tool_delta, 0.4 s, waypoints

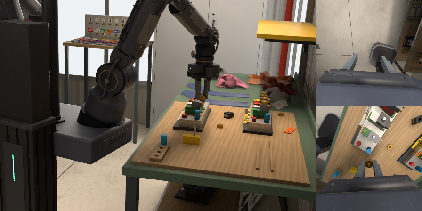R 179 411 1620, 0 100 -1, 91 1 41, 22. L -508 394 1979, -1 100 0, 96 1 -27, 70. Base. Camera 562, 1 27 96, 100 -4 0

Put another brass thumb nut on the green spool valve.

R564517489499501445494 L500500500500500500500 B500500500
